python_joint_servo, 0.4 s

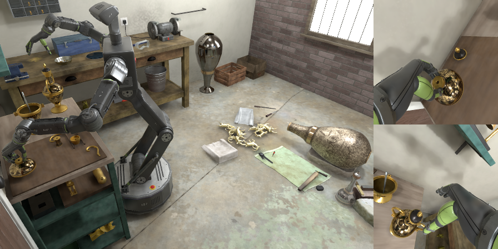R joints 104 56 -75 111 74 -83 48, 509 -220 1215, 13 2 -99, 99 11 13, 96, tips 15 -12 123, 21 106 124, 4 106 125, -13 107 122, -28 104 102. L joints 46 59 -48 76 67 -51 4, 573 425 902, 0 0 -100, -99 12 0, 32, tips 15 -24 124, 24 -71 125, 7 -71 125, -10 -42 57, -22 -42 51. Torso joints 471. Base. Camera -20 1547 1785, -19 -79 -58, -97 24 0
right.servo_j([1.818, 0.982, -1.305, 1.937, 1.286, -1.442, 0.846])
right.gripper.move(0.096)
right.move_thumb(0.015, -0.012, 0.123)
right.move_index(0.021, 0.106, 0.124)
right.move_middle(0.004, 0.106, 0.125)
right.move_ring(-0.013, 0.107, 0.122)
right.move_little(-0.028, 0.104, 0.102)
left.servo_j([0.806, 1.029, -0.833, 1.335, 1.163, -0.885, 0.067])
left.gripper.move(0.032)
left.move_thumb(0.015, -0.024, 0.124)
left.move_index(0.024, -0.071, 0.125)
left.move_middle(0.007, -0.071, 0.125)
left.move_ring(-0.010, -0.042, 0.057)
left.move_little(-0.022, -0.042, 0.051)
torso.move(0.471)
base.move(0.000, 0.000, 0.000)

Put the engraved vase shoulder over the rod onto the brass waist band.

right.servo_j([1.818, 0.983, -1.304, 1.938, 1.287, -1.442, 0.846])
left.servo_j([0.823, 1.038, -0.831, 1.398, 1.133, -0.926, 0.129])
left.gripper.move(0.017)
left.move_thumb(0.016, -0.045, 0.118)
left.move_index(0.023, -0.060, 0.122)
left.move_middle(0.006, -0.059, 0.121)
left.move_little(-0.021, -0.041, 0.052)
